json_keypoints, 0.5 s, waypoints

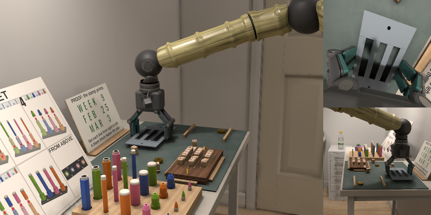R 861 123 800, 0 -1 -100, 77 64 0, 103. Camera -220 688 1236, 84 -47 -27, -49 -87 -3
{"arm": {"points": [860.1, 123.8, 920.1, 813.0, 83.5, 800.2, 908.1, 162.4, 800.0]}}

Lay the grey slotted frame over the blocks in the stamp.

{"arm": {"points": [803.9, 124.9, 972.7, 760.9, 87.9, 852.8, 847.9, 160.0, 852.6]}}
